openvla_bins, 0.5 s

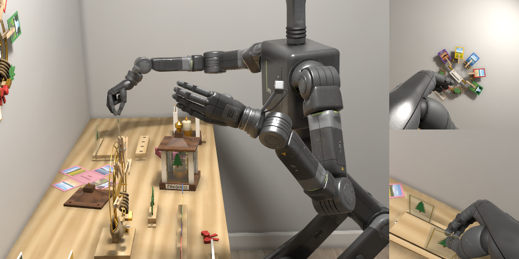R -319 -72 2129, -1 100 3, -100 -1 -2, 0, tips 15 40 124, 24 52 126, 6 53 125, -10 41 56, -22 42 51. L 3 -98 1299, -67 -39 64, 65 11 75, 96, tips 15 12 123, 21 -106 124, 4 -106 125, -13 -107 122, -28 -104 102. Base. Camera 752, -2 -95 -32

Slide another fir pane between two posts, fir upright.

144 88 121 128 153 137 0 128 128 128 128 128 128 128 128 128 128 129 128 128 128 128 128 128 128 128 128 128 255 128 128 128 128 128 128 128 128 128 128 128 128 128 128 128 128 128 128
